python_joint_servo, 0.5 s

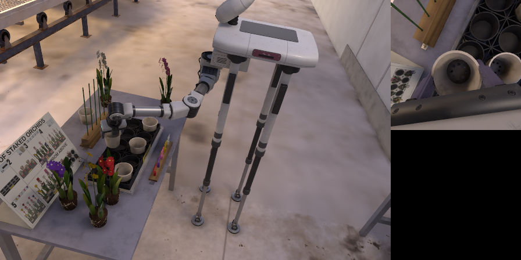R joints -89 85 79 59 75 94 80, 628 500 149, 26 -34 -90, -78 -63 0, 79. Torso joints 679. Base. Camera 118 1569 1107, 8 -79 -61, -97 -19 13
arm.servo_j([-1.551, 1.491, 1.370, 1.022, 1.306, 1.636, 1.398])
arm.gripper.move(0.079)
torso.move(0.679)
base.move(0.000, 0.000, 0.000)

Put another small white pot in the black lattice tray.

arm.servo_j([-1.522, 1.464, 1.392, 0.878, 1.341, 1.583, 1.425])
arm.gripper.move(0.077)
